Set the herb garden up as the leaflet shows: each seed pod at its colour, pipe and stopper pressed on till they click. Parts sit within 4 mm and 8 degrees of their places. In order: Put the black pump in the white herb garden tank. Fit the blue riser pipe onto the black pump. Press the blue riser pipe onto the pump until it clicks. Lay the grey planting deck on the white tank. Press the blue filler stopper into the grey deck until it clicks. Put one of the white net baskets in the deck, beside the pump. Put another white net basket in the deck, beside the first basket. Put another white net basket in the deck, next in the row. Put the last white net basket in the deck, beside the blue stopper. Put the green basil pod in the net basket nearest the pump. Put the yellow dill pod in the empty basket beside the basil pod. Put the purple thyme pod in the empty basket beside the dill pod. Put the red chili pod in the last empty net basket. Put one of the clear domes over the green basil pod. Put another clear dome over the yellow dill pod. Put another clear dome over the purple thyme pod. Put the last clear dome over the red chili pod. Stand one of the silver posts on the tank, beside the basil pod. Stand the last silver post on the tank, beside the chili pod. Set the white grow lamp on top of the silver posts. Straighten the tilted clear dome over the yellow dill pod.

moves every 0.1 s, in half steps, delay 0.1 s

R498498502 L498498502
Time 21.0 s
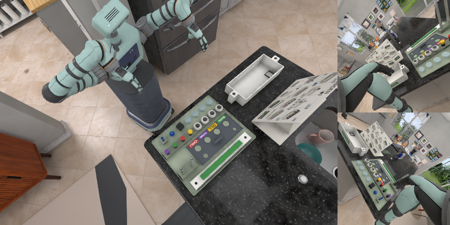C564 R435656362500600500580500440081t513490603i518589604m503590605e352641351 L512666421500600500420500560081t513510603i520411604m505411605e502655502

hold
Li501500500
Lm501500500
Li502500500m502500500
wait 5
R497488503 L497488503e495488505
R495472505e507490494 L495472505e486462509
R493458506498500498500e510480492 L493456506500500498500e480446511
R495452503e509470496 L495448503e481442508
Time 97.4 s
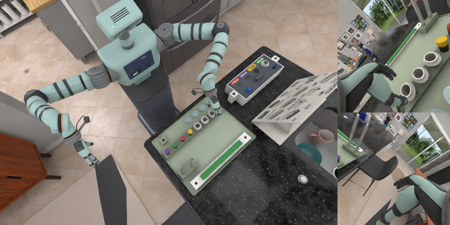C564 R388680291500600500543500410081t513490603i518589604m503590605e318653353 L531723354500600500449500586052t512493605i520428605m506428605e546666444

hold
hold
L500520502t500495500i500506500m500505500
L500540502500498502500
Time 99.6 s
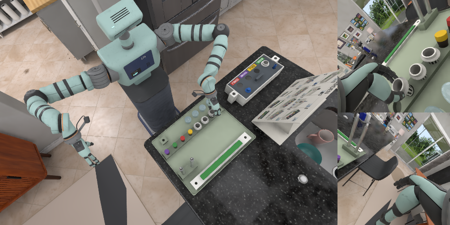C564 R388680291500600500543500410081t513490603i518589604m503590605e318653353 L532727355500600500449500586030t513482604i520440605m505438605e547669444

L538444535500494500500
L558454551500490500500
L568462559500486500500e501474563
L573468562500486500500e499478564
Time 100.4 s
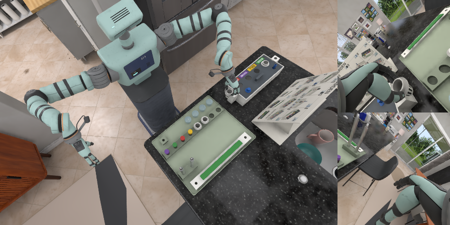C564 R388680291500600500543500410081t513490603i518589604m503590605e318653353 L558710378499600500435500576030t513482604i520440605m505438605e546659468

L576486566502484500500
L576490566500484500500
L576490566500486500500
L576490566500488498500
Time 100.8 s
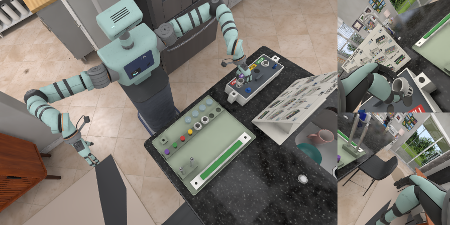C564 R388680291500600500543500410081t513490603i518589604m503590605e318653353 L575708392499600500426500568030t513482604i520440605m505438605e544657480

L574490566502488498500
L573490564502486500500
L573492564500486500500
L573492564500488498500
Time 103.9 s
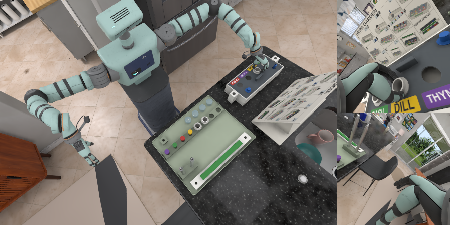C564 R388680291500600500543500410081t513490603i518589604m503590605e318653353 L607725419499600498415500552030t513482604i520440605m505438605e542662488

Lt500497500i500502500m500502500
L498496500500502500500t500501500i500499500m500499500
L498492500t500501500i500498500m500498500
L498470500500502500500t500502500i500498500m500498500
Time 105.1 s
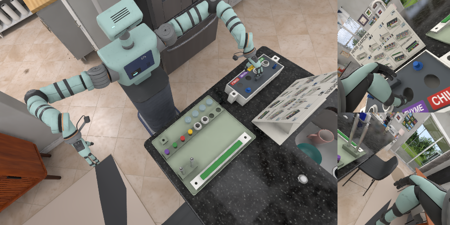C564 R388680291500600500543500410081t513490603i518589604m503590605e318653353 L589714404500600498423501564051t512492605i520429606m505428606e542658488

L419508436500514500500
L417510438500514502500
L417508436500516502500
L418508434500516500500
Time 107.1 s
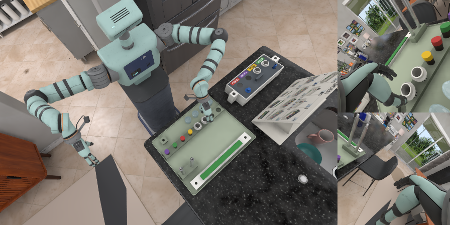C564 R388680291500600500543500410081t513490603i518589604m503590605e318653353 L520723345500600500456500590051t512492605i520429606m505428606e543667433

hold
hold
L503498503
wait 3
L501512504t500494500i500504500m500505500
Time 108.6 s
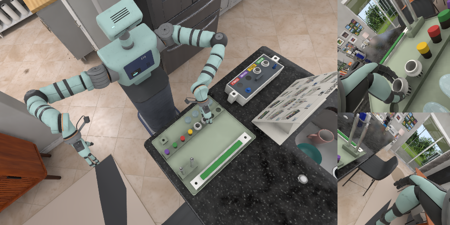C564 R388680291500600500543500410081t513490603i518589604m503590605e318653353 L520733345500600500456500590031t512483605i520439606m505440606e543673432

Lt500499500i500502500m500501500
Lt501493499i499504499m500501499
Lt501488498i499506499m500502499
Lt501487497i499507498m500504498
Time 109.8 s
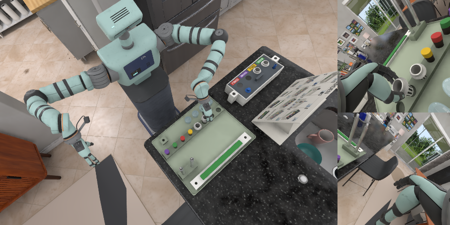C564 R388680291500600500543500410081t513490603i518589604m503590605e318653353 L521725346500600500456500590028t512482605i520441606m505443605e543667434

L566460559
L576470567500502502500
L580474569
L578476569
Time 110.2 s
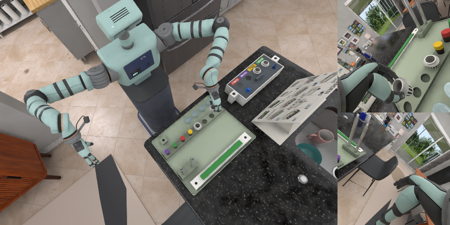C564 R388680291500600500543500410081t513490603i518589604m503590605e318653353 L534715358500600500457500590028t512482605i520441606m505443605e547662450

L576476569
L578476567500502500500
L578478567
L578482569502502500500
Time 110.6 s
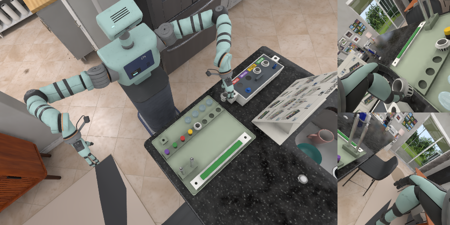C564 R388680291500600500543500410081t513490603i518589604m503590605e318653353 L552711373500600499458500591028t512482605i520441606m505443605e547660468

L580484569
L580486569t503487497
L578488569500502498500
L578488569
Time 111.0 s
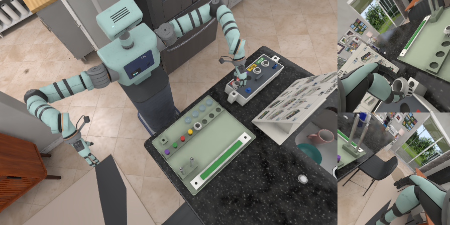C564 R388680291500600500543500410081t513490603i518589604m503590605e318653353 L569707388499600500459500591028t512482605i520441606m505443605e544659481

L576490569
L574498566502502500500
L563510556
L538524535
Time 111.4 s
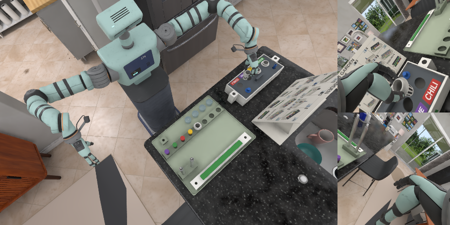C564 R388680291500600500543500410081t513490603i518589604m503590605e318653353 L587706403500600500460500592028t513482605i520440606m505443605e542658488

L516530515
L503518505
L498504500
L496498501
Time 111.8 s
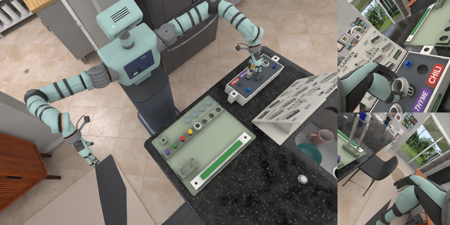C564 R388680291500600500543500410081t513490603i518589604m503590605e318653353 L592712408500600500461500592028t513482605i520440606m505443605e542660489

hold
hold
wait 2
L496496499
hold
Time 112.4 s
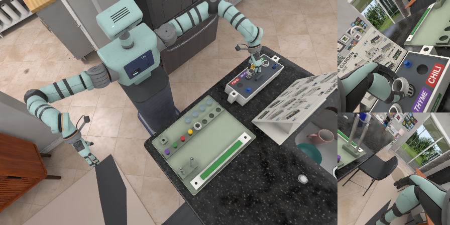C564 R388680291500600500543500410081t513490603i518589604m503590605e318653353 L592712408500600500460500592028t513482605i520440606m505443605e542660489

hold
hold
L502510500498500498500
L503524497495500495500t501487498
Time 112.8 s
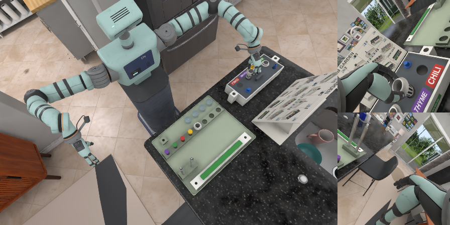C564 R388680291500600500543500410081t513490603i518589604m503590605e318653353 L592712408500600500460500592028t513482605i520440606m505443605e542660489

L502536500
L498542500e503504493
L498540500
L498532500
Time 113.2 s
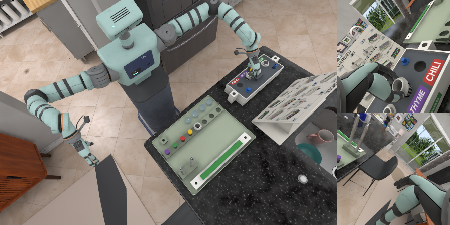C564 R388680291500600500543500410081t513490603i518589604m503590605e318653353 L593720407502600498461502592028t512482605i520440606m505443605e542661488

L498518502
hold
hold
hold
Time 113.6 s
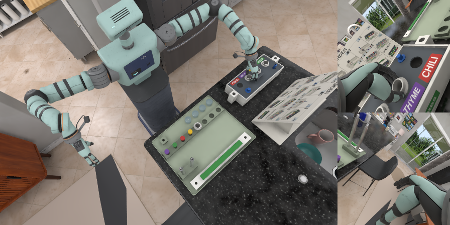C564 R388680291500600500543500410081t513490603i518589604m503590605e318653353 L592725407502600498461502592028t512482605i520440606m505443605e543662487

Lt501491498i499507498m500503499
L498498500500502500500t500497500i500502500m500501500
L498498500500504500500t500501500i500499500m500499500
L498494502t500501500i500498500m500499500
L498472500t500502500i500497500m500498500
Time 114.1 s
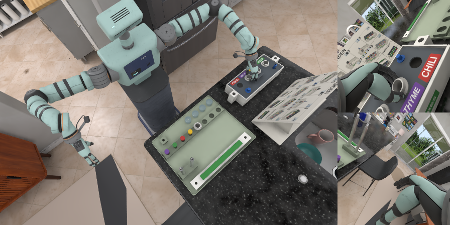C564 R388680291500600500543500410081t513490603i518589604m503590605e318653353 L592725407502600499462502593030t512484605i520440606m505442606e543662487

L493448495t500502500i500497500m500498500
L471446480t500505500i500494500m500494500
L448460460t501509500i500491500m500489500
L431482445i500492500m500489500
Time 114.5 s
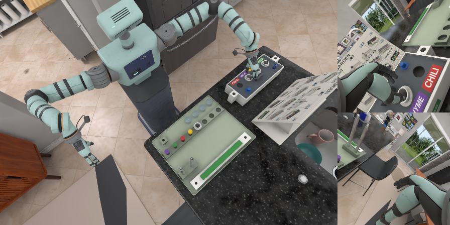C564 R388680291500600500543500410081t513490603i518589604m503590605e318653353 L588716404502600498462502593039t512487605i520435606m505437606e542660488

L419498436500502502500i500495499
L416506432
L416508432
L416506434
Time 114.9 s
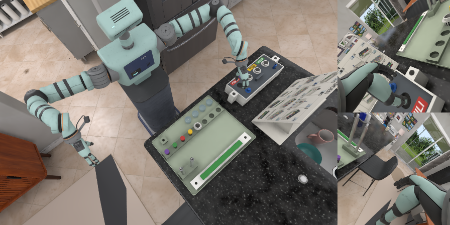C564 R388680291500600500543500410081t513490603i518589604m503590605e318653353 L571716389502600499463502593053t513493605i520428605m505428606e544660483

L416506434t500500499e512504444
L414506435e510502434
L414506435500500502500
L418508434
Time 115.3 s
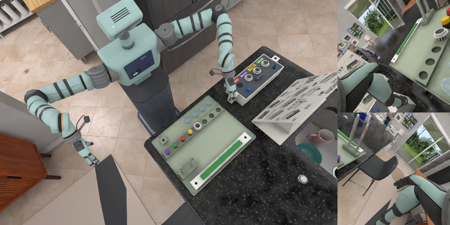C564 R388680291500600500543500410081t513490603i518589604m503590605e318653353 L552718373502600499463501593053t513493604i520428605m505428606e547661471

L418506432
L416506434
L416506434
L416508434
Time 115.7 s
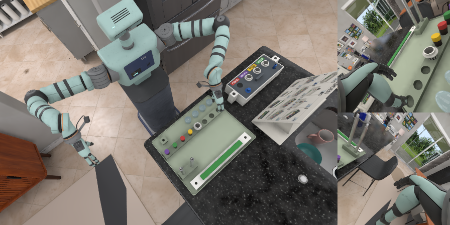C564 R388680291500600500543500410081t513490603i518589604m503590605e318653353 L534720358501600500463501593053t513493604i520428605m505428606e547664453

L417506436
L421506437
L426506442500500502500
L441504455e468500435
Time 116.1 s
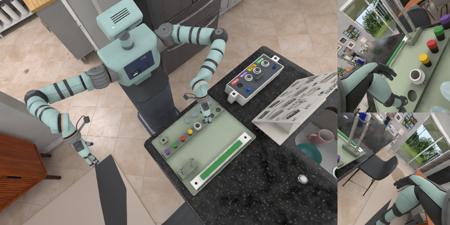C564 R388680291500600500543500410081t513490603i518589604m503590605e318653353 L516722342501600500463500593053t513493604i520428605m505428606e543666432

L461502472
L481500488
hold
L501496504
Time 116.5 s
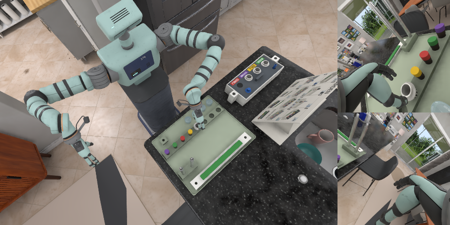C564 R388680291500600500543500410081t513490603i518589604m503590605e318653353 L509723336500600500463500593053t513493604i520428605m505428606e537666422

hold
hold
hold
L501496504
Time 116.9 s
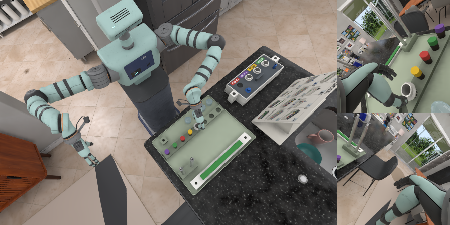C564 R388680291500600500543500410081t513490603i518589604m503590605e318653353 L509723336500600500463500593053t513493604i520428605m505428606e537666422

hold
hold
L501498504
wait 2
L501520504t500494501i500506501m500505500
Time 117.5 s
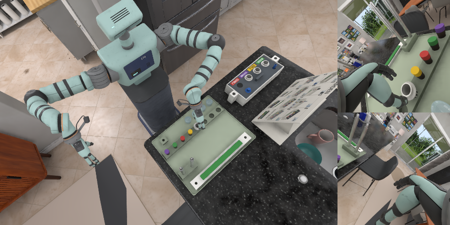C564 R388680291500600500543500410081t513490603i518589604m503590605e318653353 L509723336500600500463500593053t513493604i520428605m505428606e538666422

L501540504
L500542502t500494500i500505500m500505500
L500536502t500496500i500505500m500505500
L501520504t500496500i500506500m500506500
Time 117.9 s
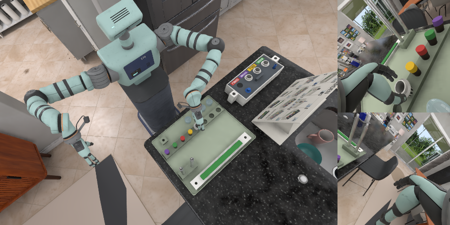C564 R388680291500600500543500410081t513490603i518589604m503590605e318653353 L509732336500600500463500593041t513487605i520434606m505433606e538671422

Lt500496500i500506500m500506500
Lt500496500i500506500m500506500
Lt500496500i500507500m500503500
Lt500501500i500507500m500501499
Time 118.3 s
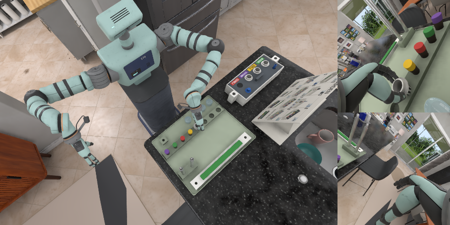C564 R388680291500600500543500410081t513490603i518589604m503590605e318653353 L509733336500600500463500593032t513484605i521440606m505438606e538673422

Lt500497499i499503499m500503498
Lt500492498i499505498m500505498
Lt501487498i499506498m500507499
Lm500507498
hold
Lm500507498
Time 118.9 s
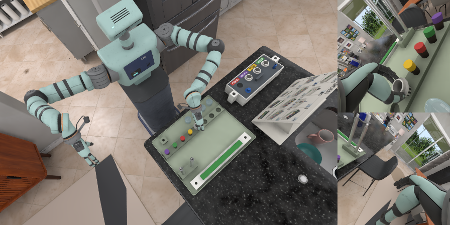C564 R388680291500600500543500410081t513490603i518589604m503590605e318653353 L509733336500600500463501593031t513483605i521441606m505439605e538672422

L499496504
L499476504
L501454506
L509440512t501489498i498508498m500506499
L521438520500498500500i498508498
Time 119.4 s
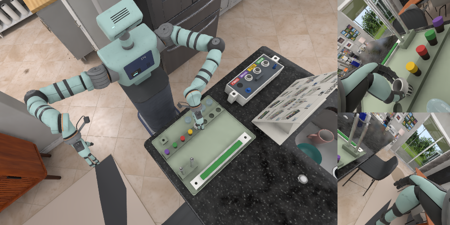C564 R388680291500600500543500410081t513490603i518589604m503590605e318653353 L509729337500600500463500593028t513482605i521441606m505442605e538670422

L543450538500494500500
L563464556500490500500
L573474564500490500500
L576480566500492500500
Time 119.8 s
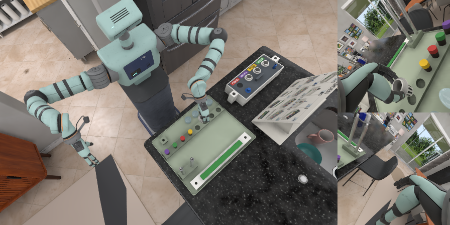C564 R388680291500600500543500410081t513490603i518589604m503590605e318653353 L518718344500600499459501591028t513482605i520442605m505442605e542663433

L576480567500490500500
L576480567500490500500
L576480566502492500500
L576480566502492500500
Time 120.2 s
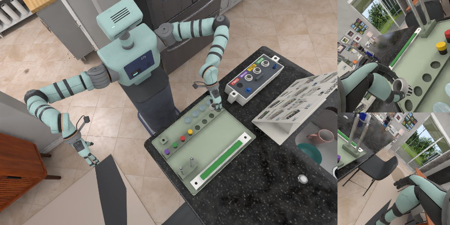C564 R388680291500600500543500410081t513490603i518589604m503590605e318653353 L535714359500600499452501588028t513482605i520442605m505442605e547661451

L576480566500490500500e499486570
L576482567500490500500e494486569
L576482567500490500500e492490565
L576482566502490500500
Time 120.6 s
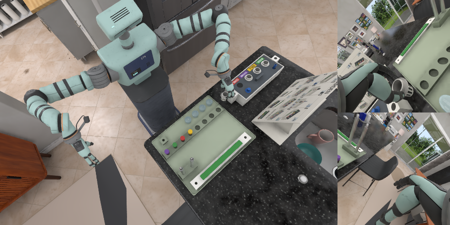C564 R388680291500600500543500410081t513490603i518589604m503590605e318653353 L552710374500600499447501585028t513482605i520442605m505442605e546658468

L576480566502492500500
L574484566500492500500
L570494561500492500500
L560508552500492500500
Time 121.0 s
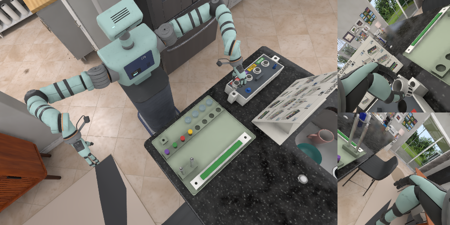C564 R388680291500600500543500410081t513490603i518589604m503590605e318653353 L568707388500600499441501581028t513482605i520442605m505442605e543657481

L536520533500494500500
L513528514
L503518503
L498504500
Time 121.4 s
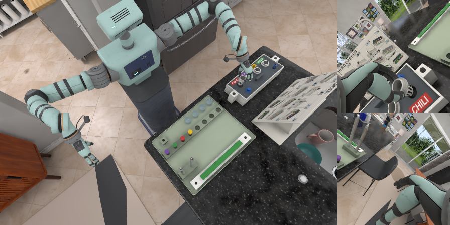C564 R388680291500600500543500410081t513490603i518589604m503590605e318653353 L577711396500600499438500578028t513482605i520442605m505442605e542658485

hold
hold
hold
hold
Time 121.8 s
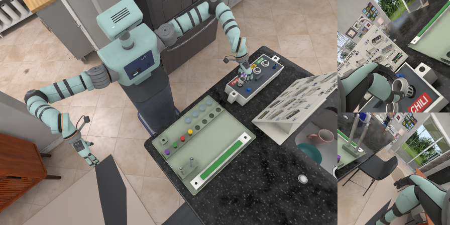C564 R388680291500600500543500410081t513490603i518589604m503590605e318653353 L577712396500600499438500578028t513482605i520442605m505442605e542658485

L500508500501500496500
L500520500501500494500
L498532500
L498542500500500498500
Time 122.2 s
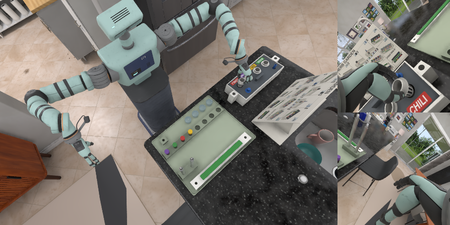C564 R388680291500600500543500410081t513490603i518589604m503590605e318653353 L578716396502600500438502578028t513482605i520442605m505442605e543659485

L498542502t500489498i500507499
L498534502
L498518502
hold
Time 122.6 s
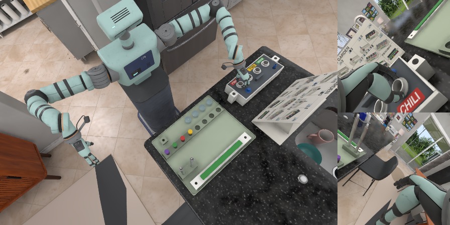C564 R388680291500600500543500410081t513490603i518589604m503590605e318653353 L577725396503600500438502578028t512482605i521442606m505442605e544661484

hold
L498498502500502500500t501491498i499505499m500503499
Lt500497500i500502500m500501500
L500498500500502500500t500501500i500499500m500499500
L498494500t500501500i500499500m500499500
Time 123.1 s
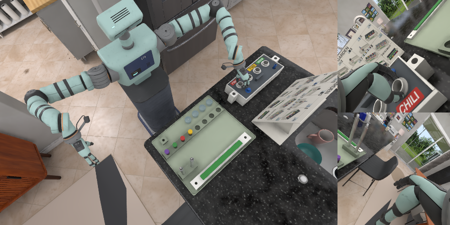C564 R388680291500600500543500410081t513490603i518589604m503590605e318653353 L577725396503600500438502579028t512482605i521442606m505442605e544662484

L496470501500502500500t500502500i500498500m500498500
L493448497500502500500t500502500i500497500m500497500
L473446481500504500500t500505500i500493500m500494500
L449458462500508500500t501504500i499493500m500494500e505488474
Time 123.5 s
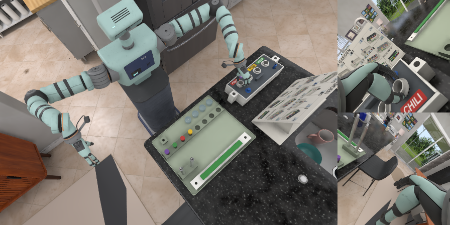C564 R388680291500600500543500410081t513490603i518589604m503590605e318653353 L577719395503600500440502580033t512485605i521440606m505439605e543660484

L429480444500510500500t501502500
L419496436500510502500i499498499
L416504432500510502500i499500499
L416504432500512500500
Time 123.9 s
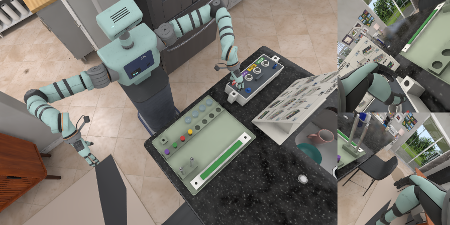C564 R388680291500600500543500410081t513490603i518589604m503590605e318653353 L563714383503600500445501584042t512488605i520433606m505434605e545659477

L416504434500512500500
L416504434498510502500e504506423
L414502435498510502500e500504422
L414504435500512500500e494506415
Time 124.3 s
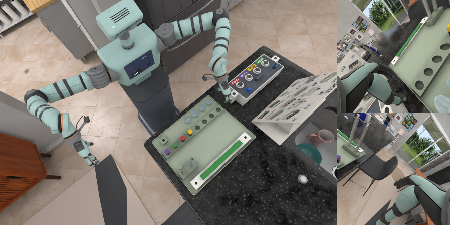C564 R388680291500600500543500410081t513490603i518589604m503590605e318653353 L544716368502600500452501588042t512488605i520433605m505433605e547661461

L416504434500510500500e487506411
L416502434498510500500
L416504434498512500500
L417506436500512502500
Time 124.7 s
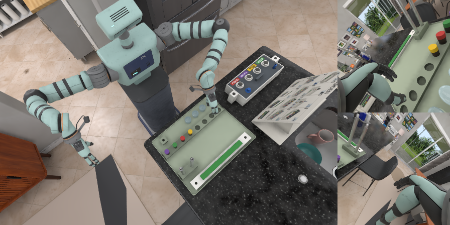C564 R388680291500600500543500410081t513490603i518589604m503590605e318652353 L525717352502600500459501591042t512488605i520433605m505433605e545662442

L417502436498510502500
L416502434498510500500
L416504434498510500500
L419504436498510500500
